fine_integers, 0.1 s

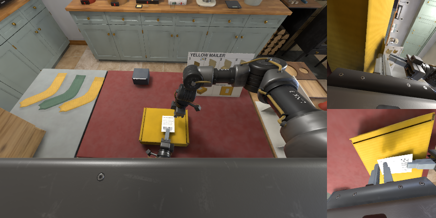R 445 -72 122, 1 14 -99, -100 9 0, 11. L 355 -24 84, 97 -16 -18, 17 -2 98, 0. Base. Head 0 60. Camera 117 0 755, 50 0 -87, 0 -100 0
44528,-7223,12214,-20531,22414,1456,1145,35466,-2449,8387,14115,12109,9995,0,0,0,0,1,10478

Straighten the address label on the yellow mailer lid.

44541,-5276,11307,-20947,22468,990,845,35476,-2474,8374,14117,12105,9995,0,9,0,0,15,10475
